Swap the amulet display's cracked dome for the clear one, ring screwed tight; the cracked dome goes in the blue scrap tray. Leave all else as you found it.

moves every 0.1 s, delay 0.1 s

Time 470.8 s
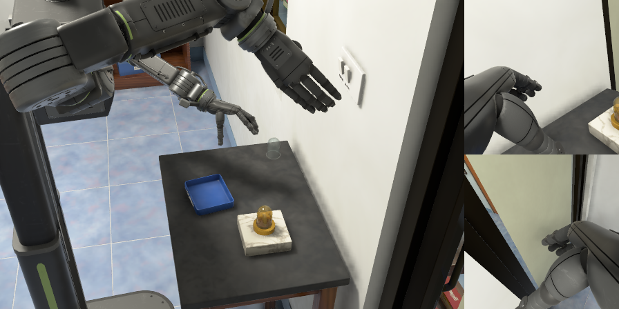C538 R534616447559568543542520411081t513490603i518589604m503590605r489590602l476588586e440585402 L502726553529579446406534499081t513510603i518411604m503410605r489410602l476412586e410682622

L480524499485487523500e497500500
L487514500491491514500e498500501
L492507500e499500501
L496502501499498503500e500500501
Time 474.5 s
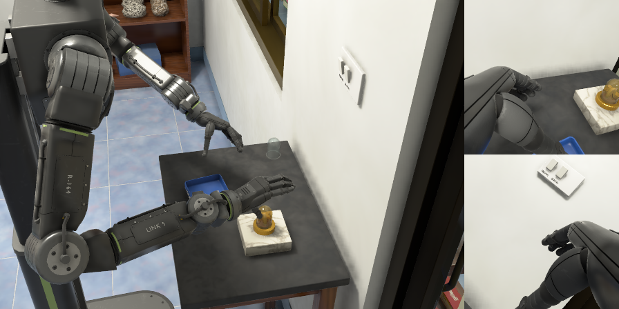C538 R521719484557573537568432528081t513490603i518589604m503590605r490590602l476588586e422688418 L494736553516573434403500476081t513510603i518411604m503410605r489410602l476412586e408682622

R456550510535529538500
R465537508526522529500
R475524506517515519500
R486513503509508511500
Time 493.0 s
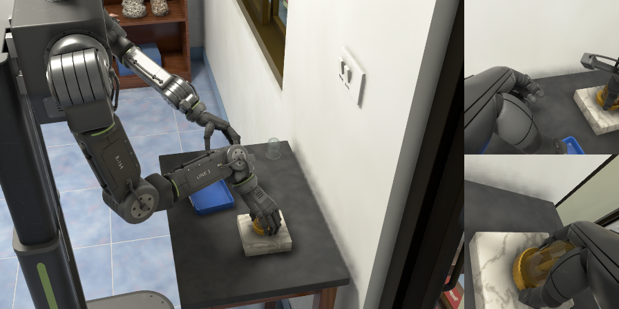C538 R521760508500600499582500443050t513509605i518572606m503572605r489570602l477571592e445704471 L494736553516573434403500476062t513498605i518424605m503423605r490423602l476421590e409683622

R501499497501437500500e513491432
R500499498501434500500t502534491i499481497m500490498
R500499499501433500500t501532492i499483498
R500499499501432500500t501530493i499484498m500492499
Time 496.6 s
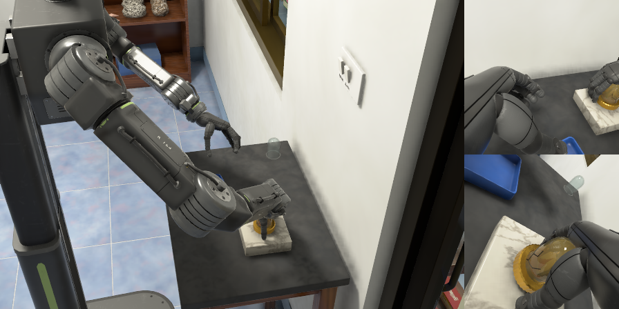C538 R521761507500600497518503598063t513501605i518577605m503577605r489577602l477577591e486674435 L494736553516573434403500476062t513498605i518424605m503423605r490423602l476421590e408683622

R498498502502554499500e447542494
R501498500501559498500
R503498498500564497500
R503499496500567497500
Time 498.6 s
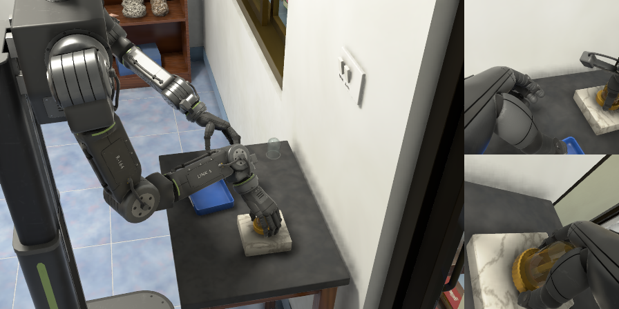C538 R521760507500600500578500438053t513506605i518572605m503572606r489569602l477571592e446704472 L494736553516573434403500476062t513498605i518424605m503423605r490423602l476421590e408683622

R499500499500496500500t502534493i499481498m500491499
R500499498500479500500
R500499498500460500500t502535491i500478496m501489498r500497500l500497500
R500499498500444500500
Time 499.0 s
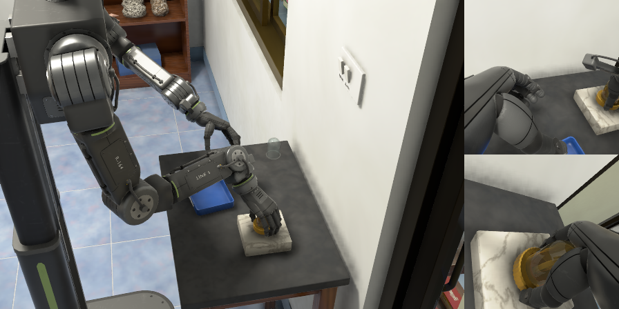C538 R521760508500600499585500447050t513509605i517571605m503571605r489568602l477569592e445704471 L494736553516573434403500476062t513498605i518424605m503423605r490423602l476421590e408683622

R500499498500437500500e512492432
R500499499501434500500t503533491i499480497m500490498
R500499499501433500500t503531493i499482498m500491499
R499499499501432500500t503529494i499483498m500492499
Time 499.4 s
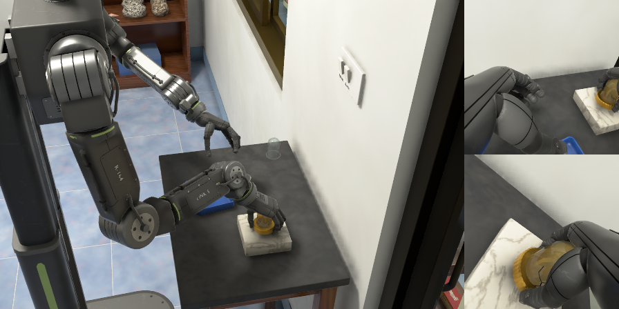C538 R521760507500600499599500513049t512509605i518571605m503570605r489565602l477566592e448702451 L494736553516573434403500476062t513498605i518424605m503423605r490423602l476421590e409683622

R499499499501433500500t503527495i500484498m501493499
R499499499501434501500t503525495i500485498
R499499499501436501500t503523496i500486499m501494499
R500500497501438501500i500487499
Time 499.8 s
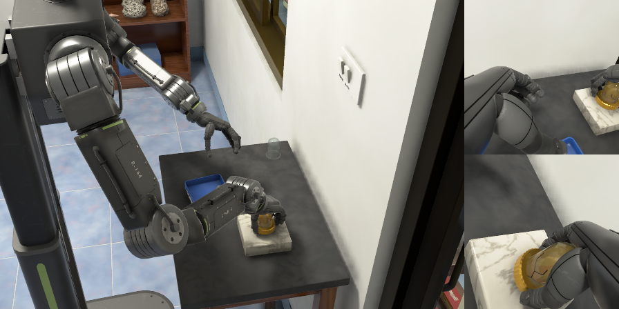C538 R521760508500600498563501578050t511508604i517570605m503570605r489565602l477566592e464691434 L494736552516573434403500476062t513498605i518424605m503423605r490423602l476421590e409683622

R501500496500440501500t505525496i500487499
R501499497500439501500t505526496i500486499
R500499499501436501500t503527495i500483498m500492499
R499499500502434502500t501528494i500481498m500491499
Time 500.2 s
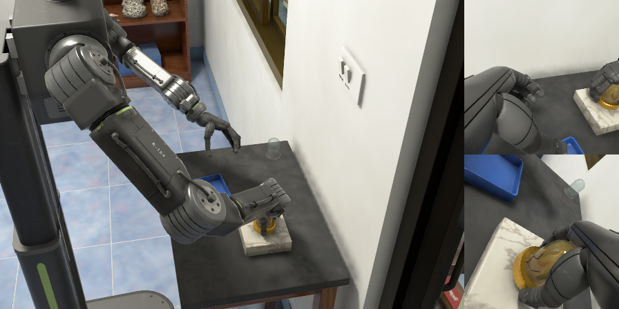C538 R521760507501600497500503600050t514510605i517572605m503571605r489565602l477566592e481679434 L494736553516573434403500476062t513498605i518424605m503423605r490423602l476421590e408683622

R499499500502432502500i500480498
R499499500501432501500
R498499500500433501500e523488573
R498499500499448501500
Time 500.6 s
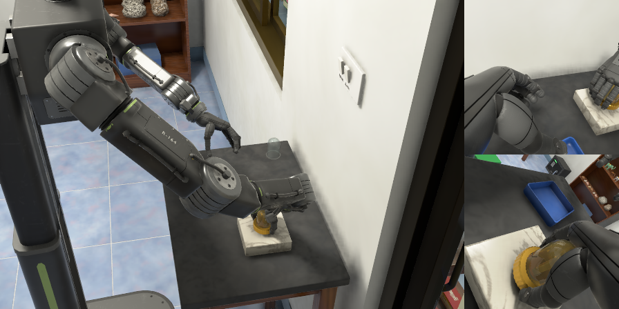C538 R521760507501600500432500573050t514510604i518572605m502571605r489565602l477566592e489679450 L494736553516573434403500476062t513498605i518424605m503423605r490423602l476421590e408683622

R498498500499468501500
hold
Rt500527495i500482498m501492499
hold
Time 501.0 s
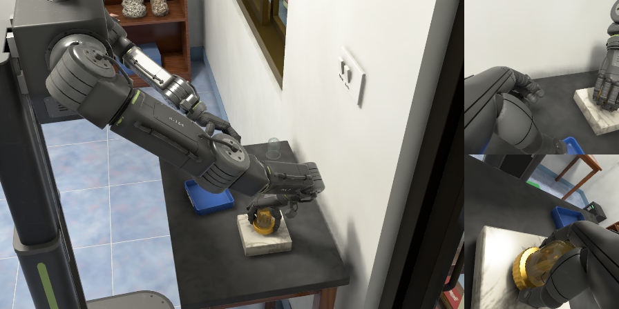C538 R521760507500600500410500544050t513509605i518571605m503571605r489565602l477566592e493676465 L494736553516573434403500476062t513498605i518424605m503423605r490423602l476421590e408683622

hold
Rt501517498i499489499m500495499
R499500499t501504500i500498500m500499500e503496502
Rt501500500i500501500m500501500r500501500l500501500e503496502
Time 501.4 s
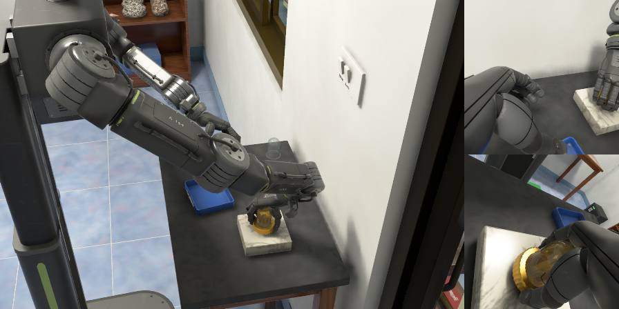C538 R521760507500600500410500543050t512508605i518571605m503571605r489565602l477566592e493676466 L494736553516573434403500476062t513498605i518424605m503423605r490423602l476421590e408683622

R499499499500504499500t501499500i500502500m500502500r500502500l500502500
R499499499500521499500t501499500i500502500m500502500r500503500l500503500
R499500499500541500500t501498500i500503500m500503500r500503500l500503500
R499500498500556500500t501493500i500506500m500506500r500509500l500509499
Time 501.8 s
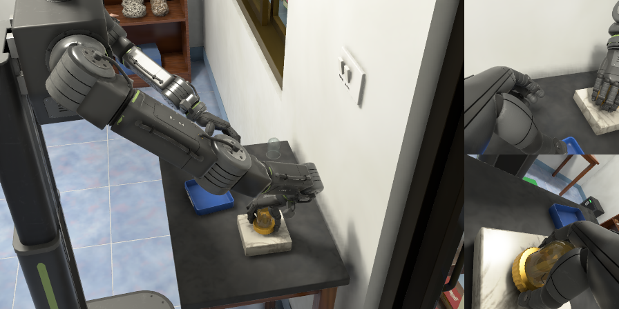C538 R521760507501600499415501553055t512506605i518574605m503573605r489567602l477569592e494675463 L494736553516573434403500476062t513498605i518424605m503423605r490423602l476421590e408683622

R499499498501563500500i500504500m500504500r500509500l500509499e483502438
R499498498501566499500t500497500i500501500m500502500
R499498499501567499500
R499498499502563499500t499502500
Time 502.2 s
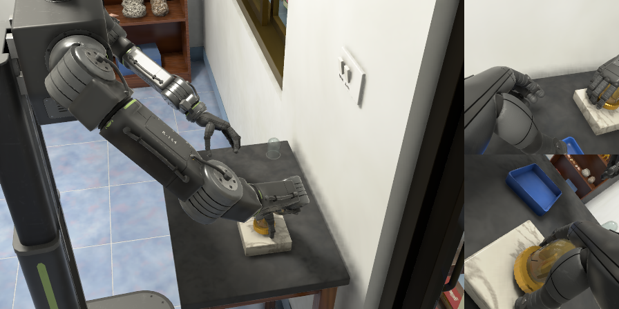C538 R521761507501600497468503595065t513500605i518578605m503577605r489576602l477578591e489676444 L494736553516573434403500476062t513498605i518424605m503423605r490423602l476421590e408683622

R497498501503558499500e485498469
R497498502503554499500i499499500m500499500e472514477
R497497504503554499500
R499497503503556499500
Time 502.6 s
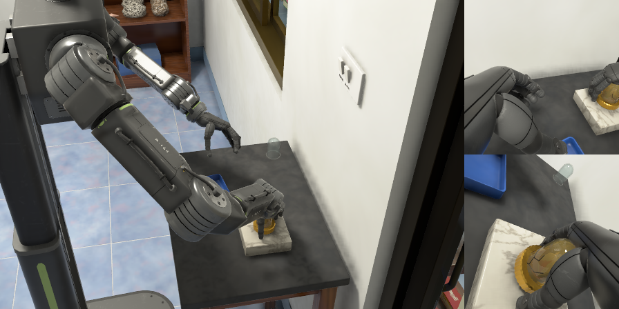C538 R521761507499600497532503595063t512502605i518577605m503577605r489577602l477578591e484675433 L494736553516573434403500476062t513498605i518424605m503423605r490423602l476421590e408683622

R501497500501561498500
R502498498500565497500
R503499496500568497500
R502500496499570497500
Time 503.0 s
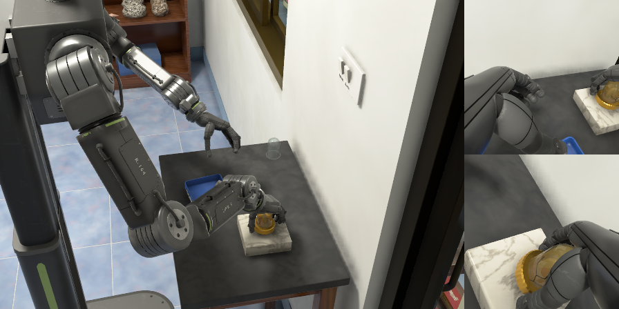C538 R520760508498600500583502555062t512502605i517577605m503577605r489577602l477578591e466690434 L494736553516573434403500476062t513498605i518424605m503423605r490423602l476421590e408683622

R501500496499570498500e459532558
R499500497499569498500e471524565
R499499497499568498500
R499498499499563498500e477511581
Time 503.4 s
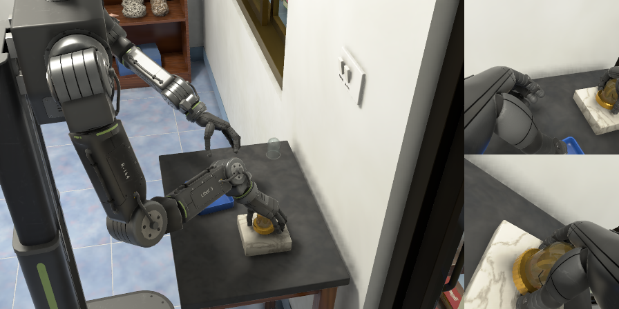C538 R521760507499600501598501482062t512502605i517576605m503576605r489577602l477578591e452701450 L494736553516573434403500476062t513498605i518424605m503423605r490423602l476421590e409683622

R498499499498545499500e480505567
R496501499498525500500
hold
hold
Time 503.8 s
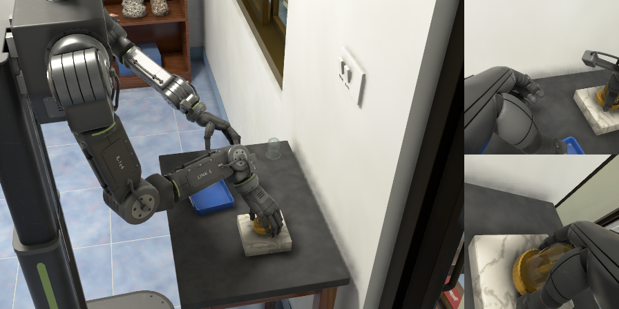C538 R521760508500600500579500439062t512502605i517576605m503576605r489577602l477578591e446704471 L494736553516573434403500476062t513498605i518424605m503423605r490423602l476421590e409683622

hold
hold
hold
R499498500t501503500i500498500m500497500r500497500l500497501
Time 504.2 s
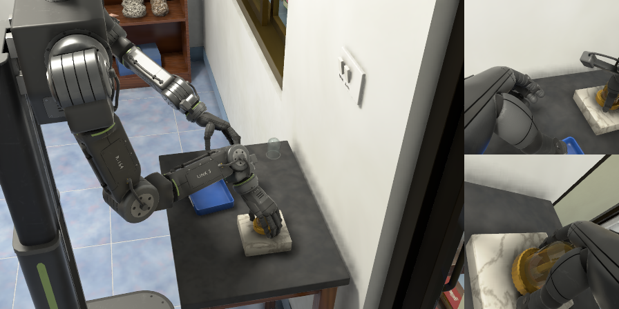C538 R521760507500600500578500438062t512502605i517576605m503576605r489577602l477578591e445704472 L494736553516573434403500476062t513498605i518424605m503423605r490423602l476421590e409683622

Rt501508500i500492500m500491500r500491500l500491501
R499498500500499500500t500502500i501500500m500499500r500495500l500495501
Rt500510500i500496500m500498500r500495500l500496500
Rt501522497i500489499m500495499
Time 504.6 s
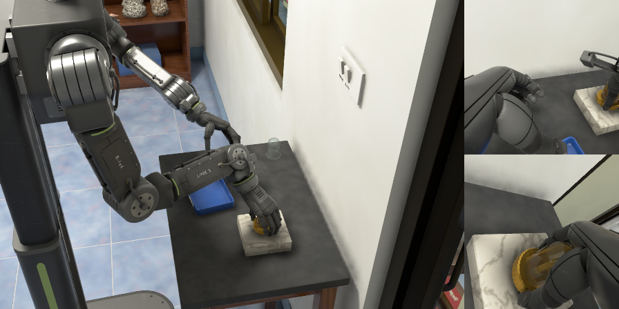C538 R521760507500600499578499438055t513505605i518573606m503573605r489570602l477571592e445704472 L494736553516573434403500476062t513498605i518424605m503423605r490423602l476421590e408683622

R499499499500496500500t502534492i499482498m500490498
R500499499500480500500t502533492i500483498
R500499498500460500500t502535491i499479497m501487498r500497500l500497500
R500499498500444500500t502534491r500496500l500496500
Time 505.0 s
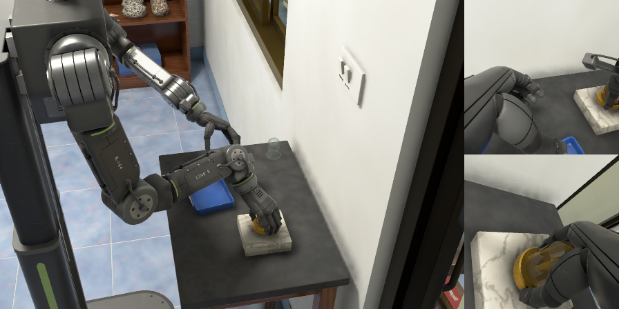C538 R521760508500600499585500447050t513510605i518572605m502572605r489569602l477570592e445704471 L494736553516573434403500476062t513498605i518424605m503423605r490423602l476421590e408683622

R500499498501436500500t502533491i500480497e513492431
R500499499501434500500t502531492i500482497m501489498
R500499499501433500500t501529493i500483498m501490498
R500499500501433500500t501527495i499485499m500491499
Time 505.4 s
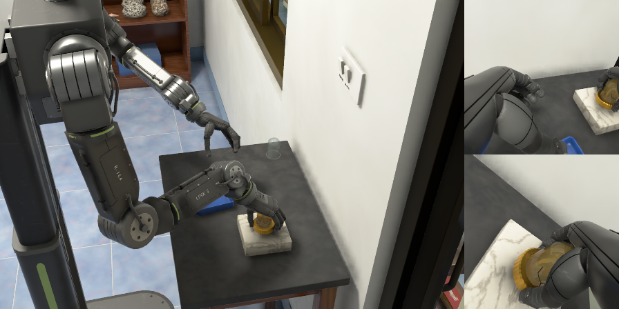C538 R521760508500600499599500513050t513509605i518571605m503571605r489565602l477566592e447702451 L494736553516573434403500476062t513498605i518424605m503423605r490423602l476421590e409683622

R499499500501432501500t501525495i499487499m500492499
R499499500501433501500t502525496
R499499498501434501500t503524496i500489499m501493499r501497499
R500499497501436501500t505524496
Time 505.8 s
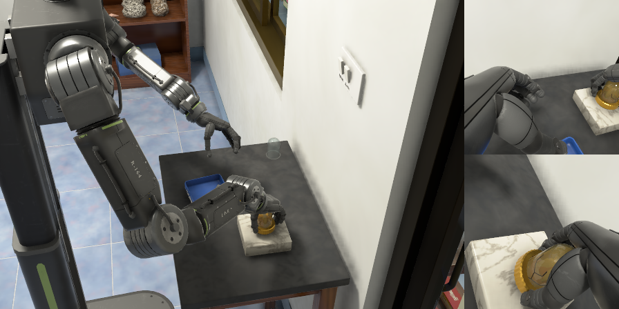C538 R520760508500600499562501578050t510508604i517570605m502570605r489565602l477566592e464691434 L494736552516573434403500476062t513498605i518424605m503423605r490423602l476421590e409683622

R502499496500437501500t505525496
R502498498500436501500t504527495i500488499
R500498499501434501500t502529494i500485498m501492499
R499498500502433501500t500529494i500483498m501491499
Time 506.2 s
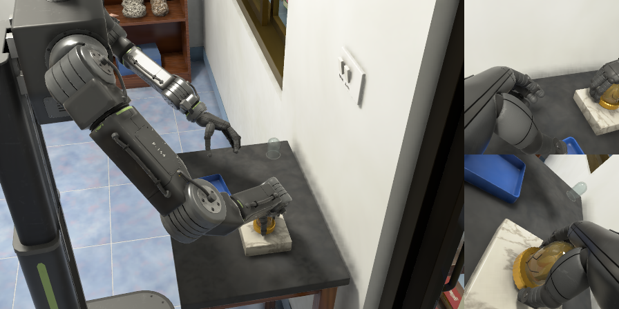C538 R521760507501600497496503600050t515509604i518572605m503571605r490564602l477566592e481679435 L494736553516573434403500476062t513498605i518424605m503423605r490423602l476421590e408683622

R499498501502433502500m501490499
R499499501501433502500t499528494
R498499501500435501500e525486572
R499498500500451501500
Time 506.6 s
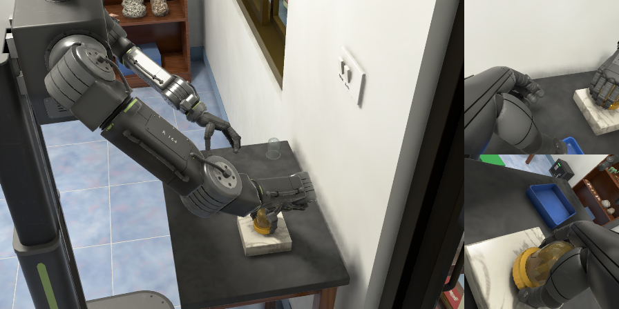C538 R521760507501600500429501571050t514509604i518571605m503571605r490564602l477566592e489678451 L494736553516573434403500476062t513498605i518424605m503423605r490423602l476421590e408683622

Rt500527495i499486499m500492499r500498500
hold
R499498500
Rt499526496r500499500
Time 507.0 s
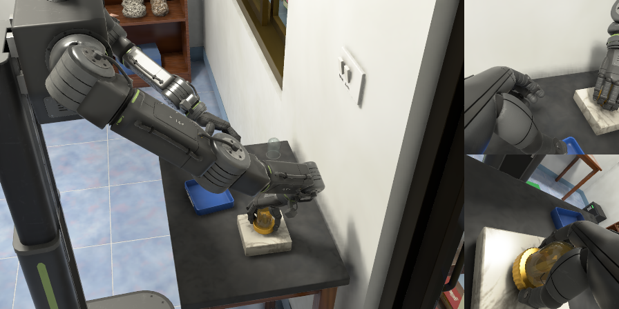C538 R521760507500600500410500544050t514509604i518571605m503571605r489564602l477566592e493675465 L494736553516573434403500476062t513498605i518424605m503423605r490423602l476421590e408683622

R499499500500499500500
hold
Rt499527494
Rt499529493i499484498m501491498
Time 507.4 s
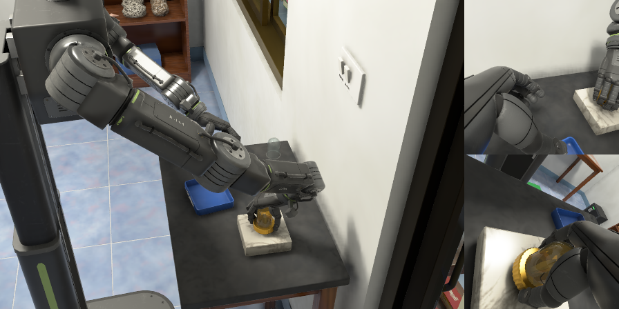C538 R521760507500600500410500543050t514509605i518571605m503571605r489564602l477566592e493675465 L494736553516573434403500476062t513498605i518424605m503423605r490423602l476421590e408683622

Rt499516498i499491499m501495499r500499500
Rt500501500i500499500m500499500r500499500
R498499500500501500500t500499500i500501500m500501500r500501500l500501500e503497500
Rt500498500i500501500m500501500r500502500l500502500e504496500
R499499500500509499500t500499500i500502500m500502500r500503500l500503500
R499499499500526500500t500498500i500503500m500503500r500504500l500504500
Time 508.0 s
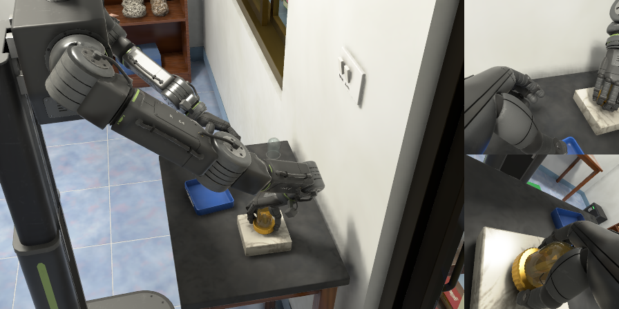C538 R521760507500600500410500544054t514506605i518573605m503572605r489565602l477567592e494674465 L494736553516573434403500476062t513498605i518424605m503423605r490423602l476421590e408683622

R499499499500543500500t499494500i500506500m500505500r500510500l500509499
R499499498500555500500t499495500i500504500m500503500r500510500l500509499
R499499498501559500500t499498500i500501500
R499499498501561499500
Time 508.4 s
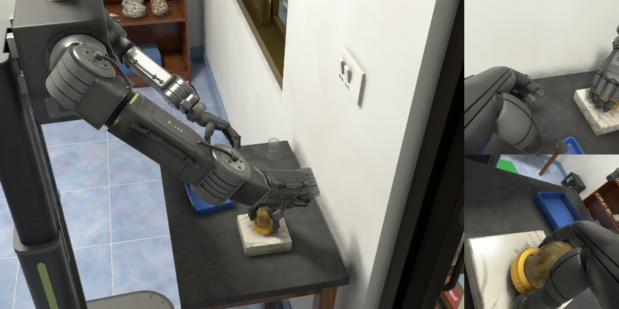C538 R521760508500600499432501574063t514501605i518578605m503576605r489574602l477576591e492675453 L494736553516573434403500476062t513498605i518424605m503423605r490423602l476421590e408683622

R499499499501560499500t499501500e485495453
R499499499501557499500
R498499500502553500500e492492472
R497498501503550500500e481506477
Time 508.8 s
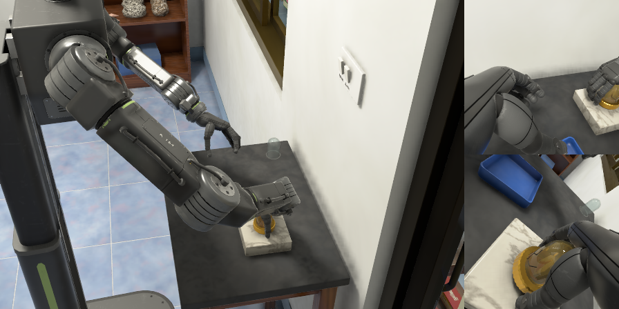C538 R521760507500600497493503600063t513502605i518577605m503576605r489577602l477578590e487674437 L494736553516573434403500476062t513498605i518424605m503423605r490423602l476421590e408683622

R496497502503548499500
R497497503502550499500i499500500
R500498501501554498500
R502499499500559498500
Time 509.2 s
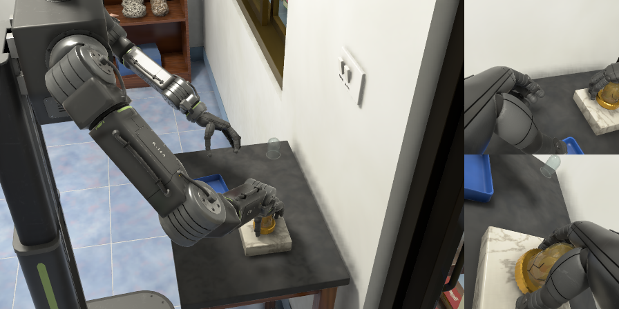C538 R520760508498600499545502589063t513502605i518577605m503576605r489577602l477578591e479679431 L494736553516573434403500476062t513498605i518424605m503423605r490423602l476421590e408683622

R503499497500562497500
R503500496499564497500
R501500496499564498500
R500500496499563498500
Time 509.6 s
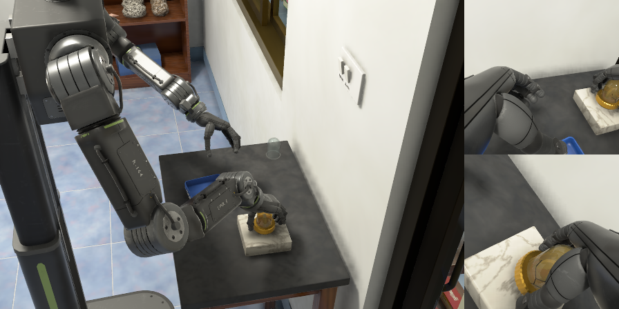C538 R521760508499600500590501543063t513502605i517577605m503576605r489577602l477578591e462693437 L494736553516573434403500476062t513498605i518424605m503423605r490423602l476421590e408683622

R499500497499563498500e474523558
R498500498499554499500
R498500499498536499500
hold
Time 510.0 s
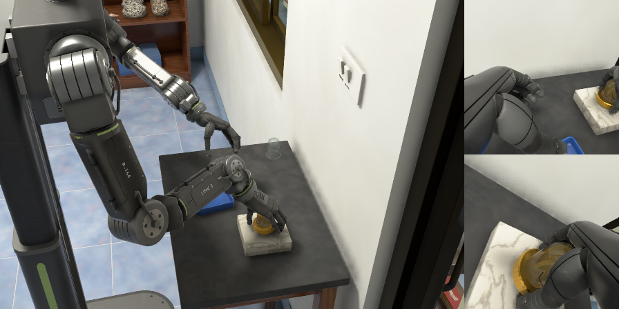C538 R521760508499600501597501477063t513502605i517577605m503576605r489577602l477578591e452702453 L494736553516573434403500476062t513498605i518424605m503423605r490423602l476421590e409683622

hold
hold
hold
R499499498t500501500i500498500m500498500r500497500l500498501
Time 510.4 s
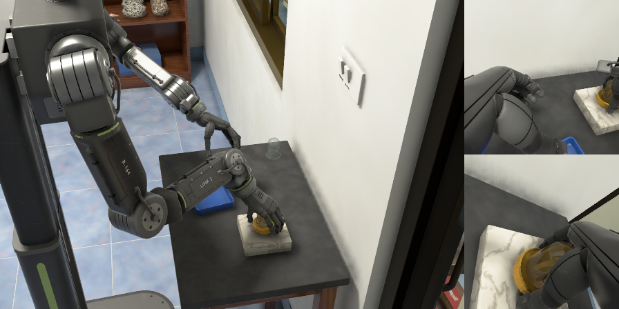C538 R521760508500600500592500462063t513502605i517577605m503576605r489577602l477578591e451703458 L494736553516573434403500476062t513498605i518424605m503423605r490423602l476421590e409683622

R499498498t500504500i500495500m500495500r500495500l500496501
R499498498500499500500r500495500l500495501
Rt500504500i500495500m500495500r500495500l500494500
Rt500504500i500495500m500495500r500495500l500495500
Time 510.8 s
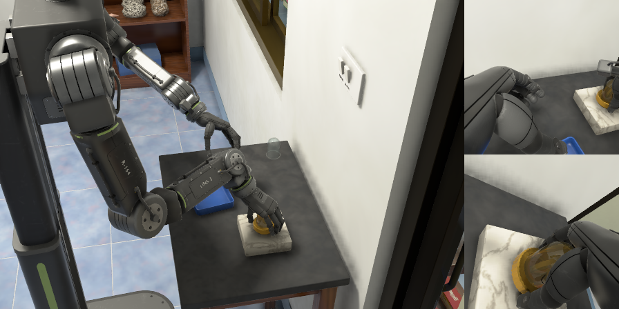C538 R521760507500600499592500462056t513504605i517573605m503573605r489572602l477574592e451703458 L494736553516573434403500476062t513498605i518424605m503423605r490423602l476421590e408683622

R499500500500499500500t500504500i501500500m500495500r500495500l500495500
Rt500506500i500497500m500499500
R499499500500496500500t501519498i500490499m500496499
R500499500501480500500t502531494i499483498m500492498
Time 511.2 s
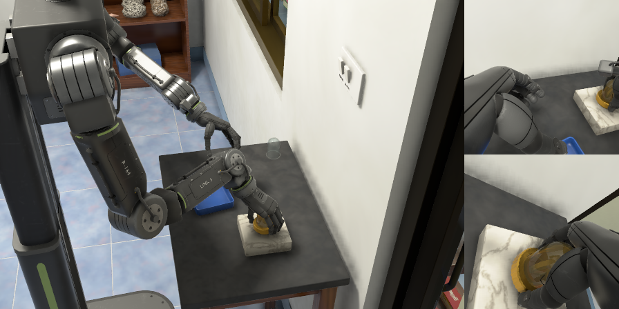C538 R521760507500600499593500463053t513506605i518572605m503570606r489567602l477568592e451703458 L494736553516573434403500476062t513498605i518424605m503423605r490423602l476421590e408683622

R500499500501461500500t503534493i500481498m500490498
R500499499501445500500t503535491i500479497m501487498r500499500l500499500e519482446
R500499499500437500500i500479497r500497500l500497500
R500499499500434500500
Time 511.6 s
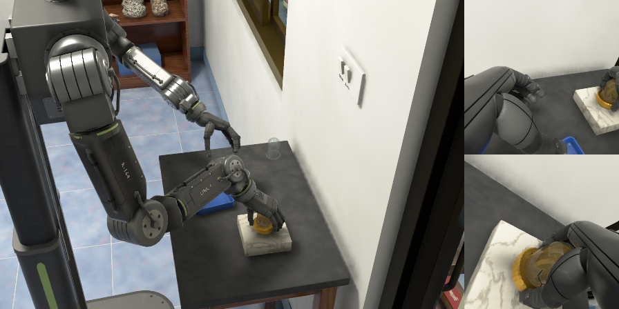C538 R521760507500600499600500495050t512509605i518571605m503570605r489566602l477567592e453700448 L494736553516573434403500476062t513498605i518424605m503423605r490423602l476421590e409683622

R499499500501433501500
R498499501501433501500
R498499501501434501500
R498499499501440501500t506535491r501495499
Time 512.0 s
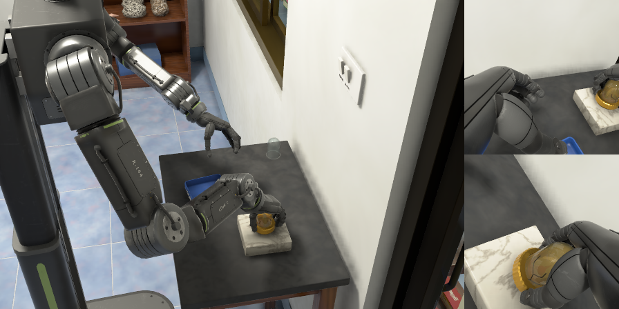C538 R521760507500600498576501565049t510509605i517571605m503570605r489564602l477565592e467689433 L494736552516573434403500476062t513498605i518424605m503423605r490423602l476421590e409683622

R500499497501446501500
R501499497500448501500
R501499498500445501500t508535491
R499499499500439501500
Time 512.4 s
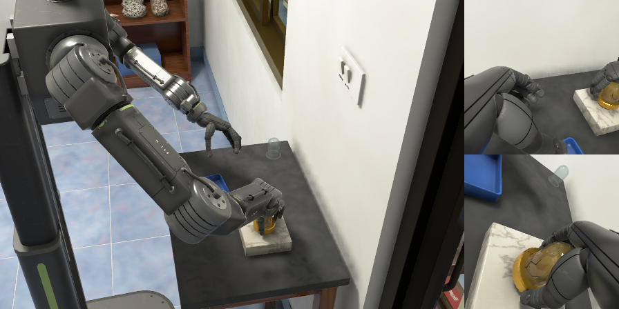C538 R521760507500600499521501598049t512509605i518571605m503570605r490563602l477565592e485674433 L494736553516573434403500476062t513498605i518424605m503423605r490423602l476421590e408683622

R498499500501435501500t503534491i499478497r500498500
R497499500501433502500e519502557
R497499500501433502500
R498498500500441501500t501534491r500499500
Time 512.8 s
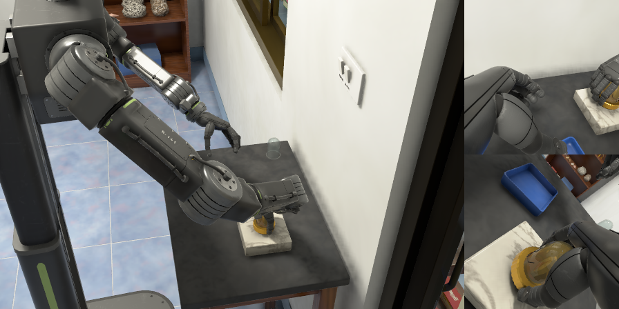C538 R521759507501600499454501589049t515509605i517571605m503570605r490562602l477565592e490675445 L494736553516573434403500476062t513498605i518424605m503423605r490423602l476421590e408683622

R498497499500460501500
R498496499
R498495498
R498495498
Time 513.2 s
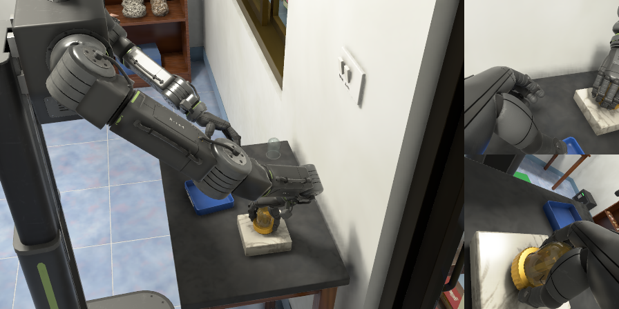C538 R521759507500600500416500554049t514509605i517571605m503570605r489563602l477565592e494674460 L494736553516573434403500476062t513498605i518424605m503423605r490423602l476421590e408683622

hold
hold
hold
R499492500
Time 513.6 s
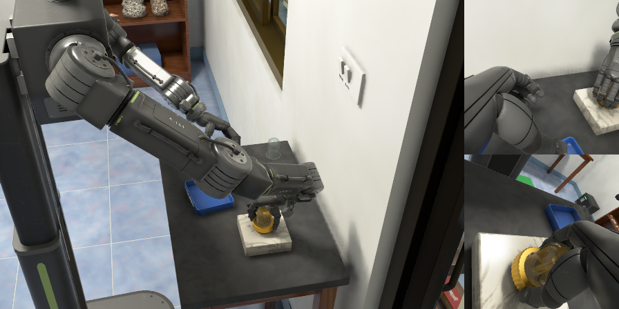C538 R521758507500600500415500552049t514509605i517571605m503570605r489563602l477565592e494674460 L494736553516573434403500476062t513498605i518424605m503423605r490423602l476421590e408683622

R500485500t501534491m501487497
R500476500
R500470500e510482483
R499464500e513476481
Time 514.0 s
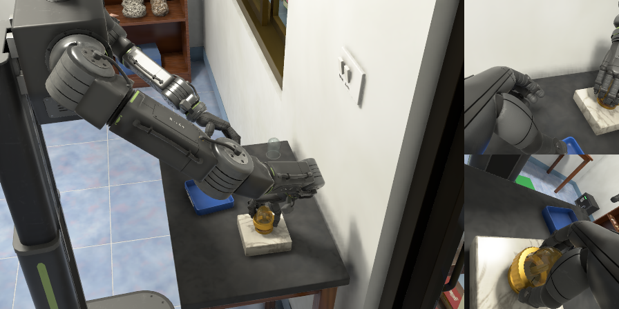C538 R521755507500600500415500552049t514509605i517571605m503570605r489563602l477565592e495672457 L494736553516573434403500476062t513498605i518424605m503423605r490423602l476421590e408683622

R500460500e513473481
R501455497e513470480
R504455494500502500500e511470479
R508464490500509500500e506477479
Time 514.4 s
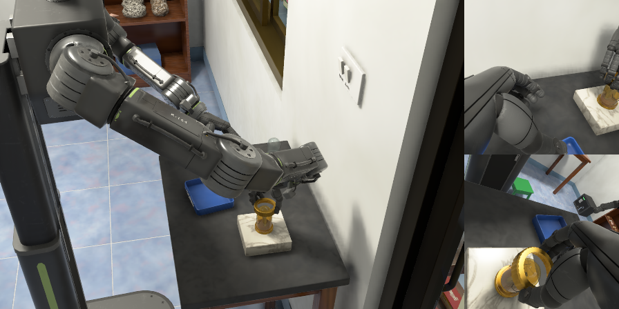C538 R522743507501600500415501552049t514509605i517571605m503570605r489563602l477565592e499664450 L494736553516573434403500476062t513498605i518424605m503423605r490423602l476421590e408683622

R511477487500516501500t500534491i500478496e500486479
R515489483500522501500e496493479
R518495480500525501500
R520498479500525500500
